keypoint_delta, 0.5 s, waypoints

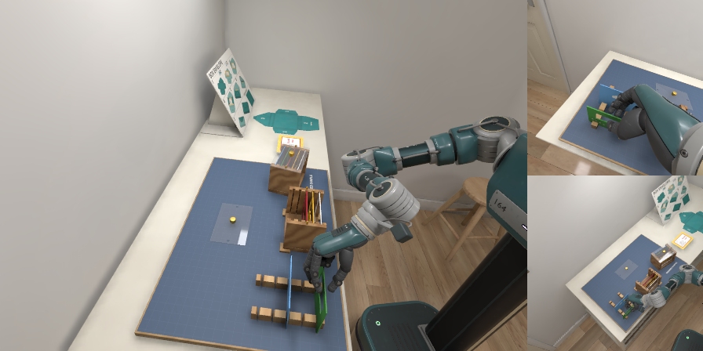R 164 538 338, -7 91 -42, -99 -3 11, 12, tips 15 33 124, 24 60 126, 6 61 125, -10 40 66, -22 39 59. Base. Camera 642, 4 61 79, 100 -6 0

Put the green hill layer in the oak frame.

R500499500490501501510501499t500505500i500494499m500496500r500500500l500500499 B500500500
